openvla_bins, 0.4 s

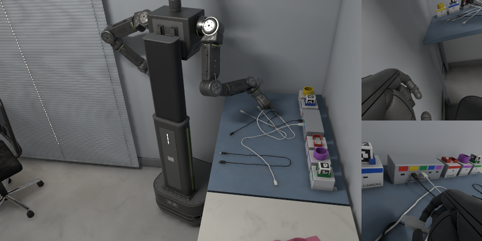R 530 -74 1907, 47 59 66, 47 47 -75, 5, tips 16 26 91, 16 50 92, 6 38 52, -9 37 47, -19 35 43. L -117 -220 2188, 20 94 28, -94 26 -22, 13, tips 14 -21 90, 15 -58 91, 6 -37 62, -8 -33 55, -18 -33 50. Base. Camera 1152, -9 -81 -58

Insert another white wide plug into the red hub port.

152 140 112 134 173 160 0 128 128 128 128 127 128 128 128 128 128 128 128 128 128 128 128 128 128 128 128 128 42 128 128 128 128 128 128 128 128 128 128 128 128 128 128 128 128 128 128
